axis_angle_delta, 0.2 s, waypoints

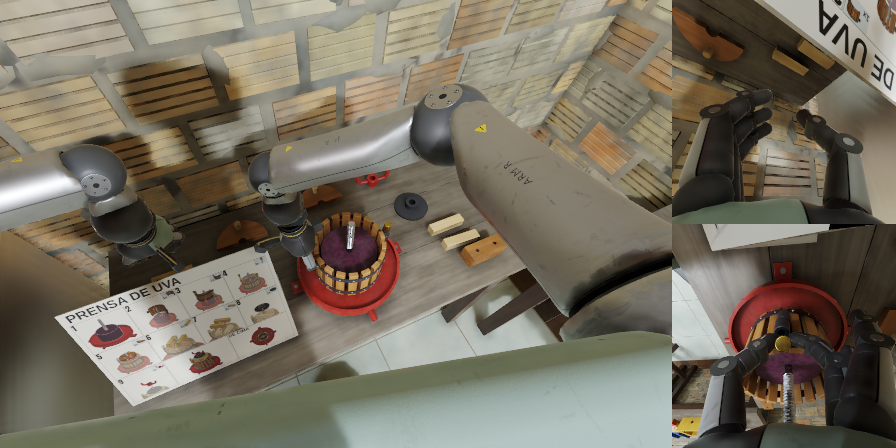R 485 9 173, 2 -12 -99, 96 27 -1, 12, tips 0 -17 144, 23 78 145, 0 13 146, -23 78 145. L 502 333 273, 31 28 -91, -67 75 0, 27, tips 0 23 145, 23 -22 146, 0 -21 147, -23 -21 147. Base. Camera 125 -8 870, 54 -8 -84, -15 -99 0

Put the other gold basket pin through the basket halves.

right position: 0.0 0.0 -0.3; gripper: 0.0; thumb: 0.0 1.6 -0.7; index: 0.0 0.0 0.0; middle: 0.0 -2.6 -1.3; ring: 0.0 0.0 0.0
left position: 0.0 0.0 0.0; rotation: 0.95 -0.31 0.02 0.1; gripper: 2.8; thumb: 0.0 0.0 0.0; index: 0.0 0.0 0.0; middle: 0.0 -0.1 0.0; ring: 0.0 0.0 0.0
base: 0.0 0.0 0.0
